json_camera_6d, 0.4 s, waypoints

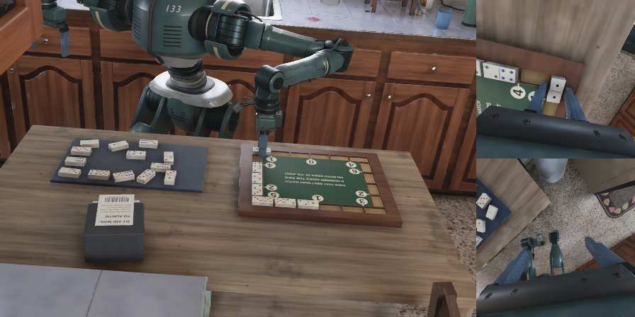R -544 -320 1653, -7 86 50, -88 -29 38, 110. L 67 -28 1597, -7 85 51, 2 -51 86, 35. Base. Camera 1647, 7 -86 -50
{"right": {"position": [-0.544, -0.320, 1.653], "rotation": [-0.476, 0.410, -0.778, -0.877, -0.291, 0.383], "gripper": 0.110}, "left": {"position": [0.067, -0.028, 1.597], "rotation": [-0.997, -0.071, -0.017, 0.022, -0.514, 0.857], "gripper": 0.035}, "base": [0.000, 0.000, 0.000]}

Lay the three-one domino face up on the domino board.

{"right": {"position": [-0.544, -0.320, 1.653], "rotation": [-0.476, 0.410, -0.778, -0.877, -0.291, 0.383], "gripper": 0.110}, "left": {"position": [0.065, -0.042, 1.587], "rotation": [-0.997, -0.063, -0.033, 0.004, -0.516, 0.857], "gripper": 0.035}, "base": [0.000, 0.000, 0.000]}
